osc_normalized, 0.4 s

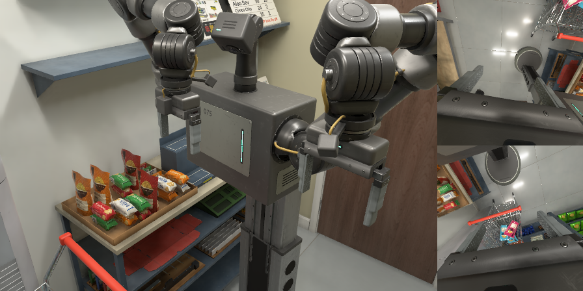R 312 43 1443, 0 0 -100, 0 100 0, 110. L 296 447 1475, 0 0 -100, 0 -100 0, 110. Base. Camera 768 689 1822, -60 -66 -45, -74 67 0

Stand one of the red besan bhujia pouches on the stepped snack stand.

[0.000, 0.000, 0.000, 0.000, 0.000, 0.000, -1.00, 0.000, -0.002, -0.003, 0.000, 0.000, 0.000, -1.00, 0.000, 0.000, -0.354]
